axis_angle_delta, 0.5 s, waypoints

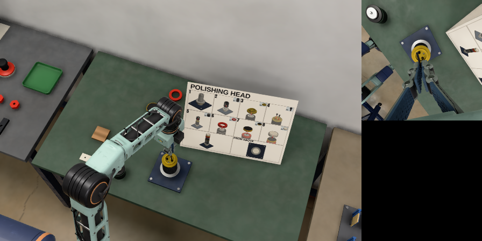R 465 -123 220, -1 0 -100, 91 -41 0, 3. Base. Camera -153 -289 1614, 47 10 -88, 20 -98 0

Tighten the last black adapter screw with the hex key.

position: 0.2 -0.4 -0.1; rotation: 0.00 0.01 -1.00 50.0; gripper: 0.0
base: 0.0 0.0 0.0
